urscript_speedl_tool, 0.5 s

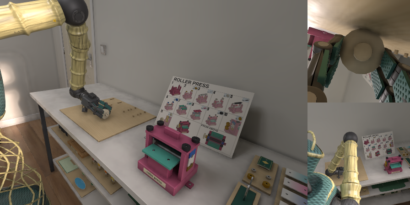R -255 390 852, 83 34 -44, 46 1 89, 53. Base. Camera 442, 2 35 94, 100 -7 0

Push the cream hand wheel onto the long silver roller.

speedl(in_tool([-0.046, -0.006, -0.005, 0.01, 0.00, 0.00]), a=5)
rq_move(169)
set_base([0.000, 0.000, 0.000])
